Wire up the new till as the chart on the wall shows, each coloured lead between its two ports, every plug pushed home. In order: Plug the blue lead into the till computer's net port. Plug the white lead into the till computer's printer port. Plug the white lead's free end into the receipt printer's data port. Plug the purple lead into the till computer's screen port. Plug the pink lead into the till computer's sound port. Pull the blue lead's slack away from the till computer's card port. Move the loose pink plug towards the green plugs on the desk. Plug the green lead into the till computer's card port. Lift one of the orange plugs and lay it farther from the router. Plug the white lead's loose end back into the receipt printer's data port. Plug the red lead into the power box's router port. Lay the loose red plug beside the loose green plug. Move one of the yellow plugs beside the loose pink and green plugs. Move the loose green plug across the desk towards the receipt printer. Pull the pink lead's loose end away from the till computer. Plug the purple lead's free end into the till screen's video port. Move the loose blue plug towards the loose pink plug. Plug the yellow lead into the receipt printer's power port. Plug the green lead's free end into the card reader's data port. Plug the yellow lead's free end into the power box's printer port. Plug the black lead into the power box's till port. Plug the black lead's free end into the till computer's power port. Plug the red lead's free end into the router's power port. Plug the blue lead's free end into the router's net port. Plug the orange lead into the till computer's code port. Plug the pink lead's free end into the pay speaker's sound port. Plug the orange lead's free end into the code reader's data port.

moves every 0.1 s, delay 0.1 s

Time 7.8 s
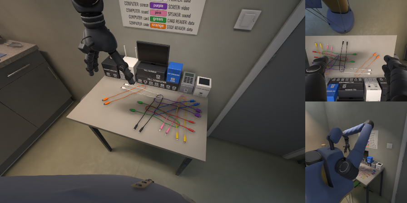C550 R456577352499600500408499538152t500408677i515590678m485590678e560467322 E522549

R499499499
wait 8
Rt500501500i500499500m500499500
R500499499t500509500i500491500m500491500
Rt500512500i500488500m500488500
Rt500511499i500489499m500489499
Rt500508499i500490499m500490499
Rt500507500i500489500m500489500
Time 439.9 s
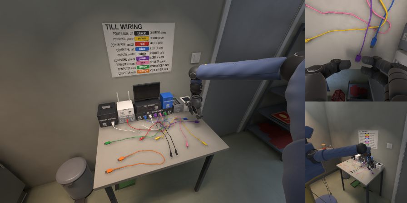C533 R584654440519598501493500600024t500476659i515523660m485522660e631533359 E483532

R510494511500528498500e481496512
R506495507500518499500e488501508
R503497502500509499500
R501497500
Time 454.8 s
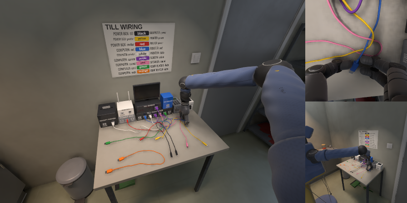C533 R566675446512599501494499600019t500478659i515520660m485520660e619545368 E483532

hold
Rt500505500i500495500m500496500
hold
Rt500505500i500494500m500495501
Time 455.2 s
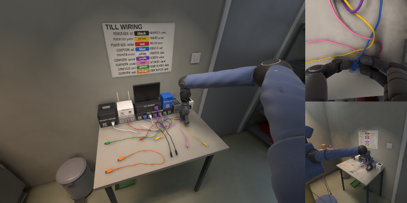C533 R566675446512599501494500600015t500480659i515518661m485519660e619545369 E483532

Rt500501500i500494499m500495500
Rt500498500i500494499m500495500
Rt500500499i500498499m500499499
Rt500504498i500498498m500498499
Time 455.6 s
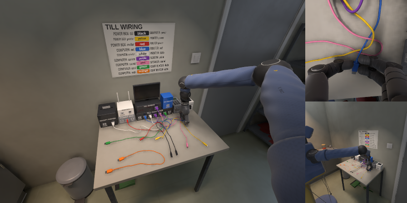C533 R566675446512599501494500600010t500481659i515513661m485514660e619545369 E483532

Rt500507497i500497498m500497498
hold
Ri500496498
Ri500495498
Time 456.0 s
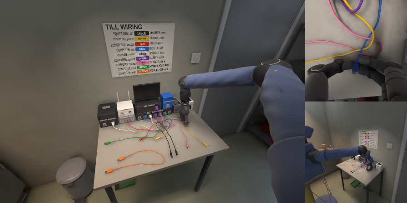C533 R566675446512599501494500600009t500483658i515513660m485514660e619545369 E483532

hold
Rm500496498
Ri500496498
Rt500503499i500499499m500499499
Rt500498499i500504499m500503499
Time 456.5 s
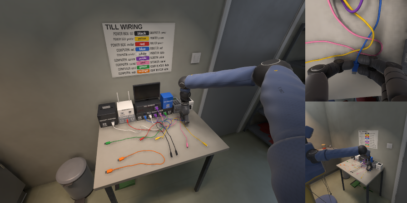C533 R566675446512599501494500600008t500483659i515513660m485514660e619545369 E483532

Rt500496500i500507500m500506500
Rt500495500i500507500m500506500
hold
Ri500502500m500501500
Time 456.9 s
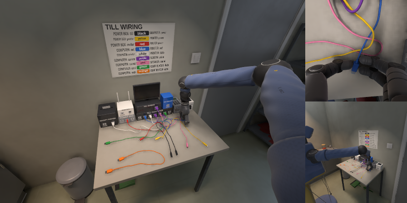C533 R566675446512599501494500600019t500479658i515520660m485520660e619545369 E483532

hold
R499498499
R497498499
R496499498t500505500i500496500m500496500
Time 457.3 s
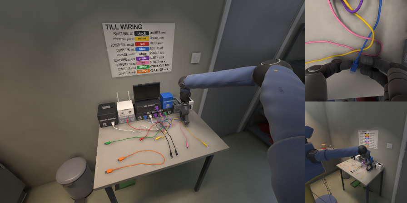C533 R566675446512599501494500600021t500478658i515521660m485520660e619545369 E483532

R497499498t500506500i500495500m500495500
Ri500495500
R499498499t500504500i500495500m500495500
Rt500498500i500495500m500495500
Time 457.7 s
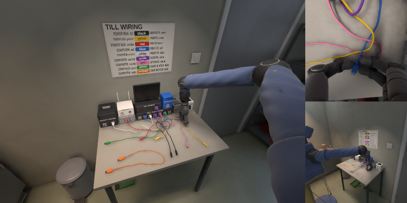C533 R565675446512599501494500600011t500483659i515517660m485516660e619545369 E483532

Ri500495500m500501500
Ri500494500
Ri500494500m500502500
Ri500494499
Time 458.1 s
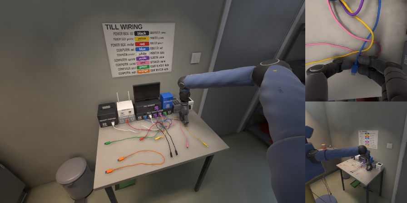C533 R565675446512599501494500600011t500480659i515512661m485516660e619545369 E483532

Ri500494499
Ri500494499
Ri500497500
Rt500504499i500498499m500498499
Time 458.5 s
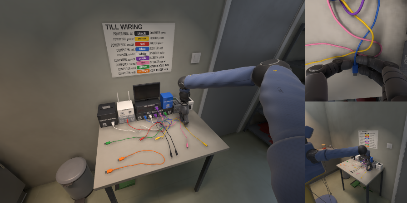C533 R565675446512599501494500600010t500480659i515507661m485516660e619545369 E483532

Rt500506498i500497498m500496499
Rt500507497i500496497m500495498
hold
Rt500506497
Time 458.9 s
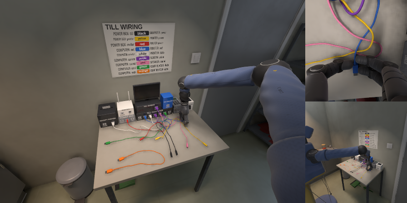C533 R565675446512599501494500600008t500481659i515507661m485516660e619545369 E483532

hold
hold
hold
hold
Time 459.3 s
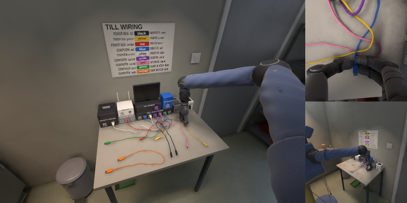C533 R565675446512599501494500600007t500482658i515507661m485516660e619545369 E483532

hold
hold
R500496498t500507497i500494497m500494498
R500492498500501500500t500512494i500491494m500491495
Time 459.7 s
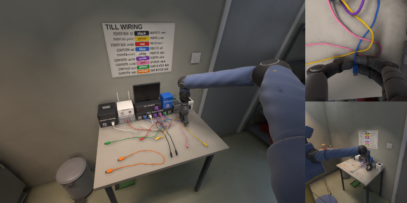C533 R565675446512599501494500600007t500482658i515507661m485516660e619545369 E483532

R500488496500503500500t500515492i500488493m500488494
R499484492500505500500
R498484486500509500500m500488494
R496485480500513500500t500515492i500488493m500487494
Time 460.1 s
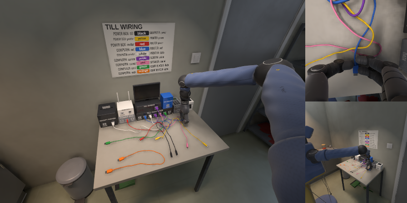C533 R565671444512599500499500600006t500483658i515507660m485515660e621543367 E483532

R492490474499514499500e506498496
R488494471499513499500i500487493e503499498
R483497472499509500500e500500500
R479498473499506500500
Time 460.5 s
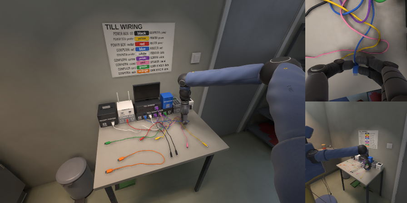C533 R561667433512599498518500598005t500483659i515507660m485515660e624542365 E483532

R477499475500503500500
R475501478500502500500
R474501481
R474503483
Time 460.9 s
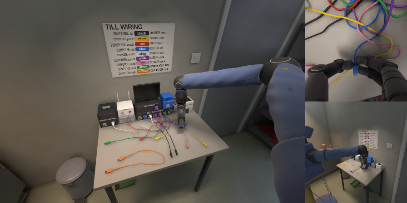C533 R551668424512599498523499597005t500483659i515507661m485515660e621543367 E483532

R476505486e487505508
R479508488e486504508
R484509491
R490509494
